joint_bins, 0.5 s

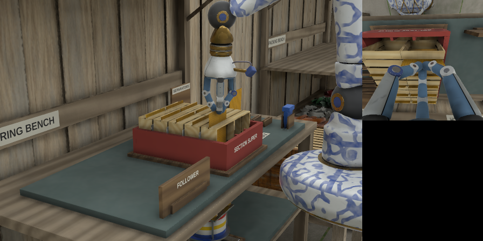R joints 35 2 62 116 -5 62 -29, 383 145 1038, 4 -3 -100, 52 85 0, 0, tips 0 -8 145, 6 3 146, -8 4 146. Torso joints 507. Base. Camera -204 1318 1373, 50 -82 -27, -86 -51 -1

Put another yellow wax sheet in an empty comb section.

122 139 127 135 115 117 141 3 128 122 131 137 131 132 118 134 134 128 128 128 128
